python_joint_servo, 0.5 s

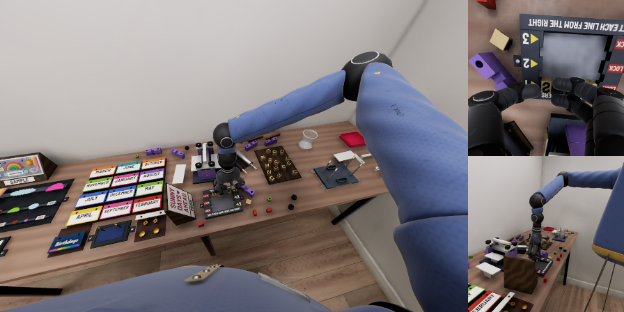R joints 95 6 -116 115 -66 -6 85, 533 110 39, 0 -1 -100, -38 92 -1, 17, tips 0 -21 159, 15 19 160, -15 19 160. Torso joints 810. Base. Camera 136 12 757, 66 12 -75, 18 -98 0
arm.servo_j([1.661, 0.098, -2.021, 2.012, -1.144, -0.098, 1.480])
arm.gripper.move(0.017)
arm.move_thumb(0.000, -0.021, 0.159)
arm.move_index(0.015, 0.019, 0.160)
arm.move_middle(-0.015, 0.019, 0.160)
torso.move(0.810)
base.move(0.000, 0.000, 0.000)

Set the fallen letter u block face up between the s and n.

arm.servo_j([1.662, 0.278, -2.000, 2.190, -1.128, -0.189, 1.813])
arm.gripper.move(0.018)
torso.move(0.813)
